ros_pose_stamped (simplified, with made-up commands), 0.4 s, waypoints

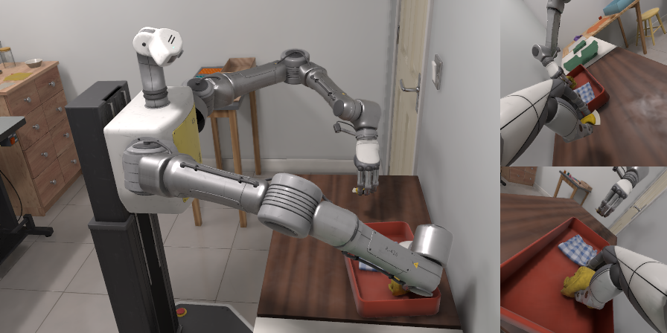R 700 -191 821, 0 4 -100, -11 99 4, 12, tips 16 34 134, 25 63 136, 7 63 135, -11 58 132. L 610 120 900, 0 -7 -100, -8 99 -7, 14, tips 16 -34 135, 25 -64 135, 7 -64 135, -11 -58 132. Base. Camera 526 -1167 1681, -17 86 -47, 99 15 -8
right_pose: {position: {x: 0.7002, y: -0.1915, z: 0.8211}, orientation: {x: 0.055, y: -0.998, z: -0.018, w: 0.001}}
right_gripper: {position: 0.0124}
right_thumb: {thumb_x: 0.0159, thumb_y: 0.0344, thumb_z: 0.1343}
right_index: {index_x: 0.0251, index_y: 0.0629, index_z: 0.1356}
right_middle: {middle_x: 0.0065, middle_y: 0.0633, middle_z: 0.1354}
right_ring: {ring_x: -0.0111, ring_y: 0.0584, ring_z: 0.1319}
left_pose: {position: {x: 0.6104, y: 0.1203, z: 0.8996}, orientation: {x: -0.040, y: 0.999, z: -0.033, w: 0.000}}
left_gripper: {position: 0.0143}
left_thumb: {thumb_x: 0.0157, thumb_y: -0.0335, thumb_z: 0.1346}
left_index: {index_x: 0.0247, index_y: -0.0639, index_z: 0.1351}
left_middle: {middle_x: 0.0069, middle_y: -0.0641, middle_z: 0.1351}
left_ring: {ring_x: -0.0114, ring_y: -0.0583, ring_z: 0.1315}
base: {forward: 0.0000, left: 0.0000, turn_left: 0.000}

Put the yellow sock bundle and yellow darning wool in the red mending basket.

right_pose: {position: {x: 0.7021, y: -0.2002, z: 0.8024}, orientation: {x: 0.055, y: -0.998, z: -0.016, w: 0.001}}
right_gripper: {position: 0.0102}
right_thumb: {thumb_x: 0.0156, thumb_y: 0.0356, thumb_z: 0.1343}
right_index: {index_x: 0.0250, index_y: 0.0627, index_z: 0.1346}
right_middle: {middle_x: 0.0065, middle_y: 0.0632, middle_z: 0.1351}
right_ring: {ring_x: -0.0111, ring_y: 0.0583, ring_z: 0.1316}
left_pose: {position: {x: 0.6008, y: 0.0815, z: 0.9069}, orientation: {x: -0.069, y: 0.997, z: -0.041, w: 0.002}}
left_gripper: {position: 0.0115}
left_thumb: {thumb_x: 0.0159, thumb_y: -0.0352, thumb_z: 0.1343}
left_index: {index_x: 0.0246, index_y: -0.0630, index_z: 0.1349}
left_middle: {middle_x: 0.0069, middle_y: -0.0634, middle_z: 0.1349}
left_ring: {ring_x: -0.0114, ring_y: -0.0581, ring_z: 0.1315}
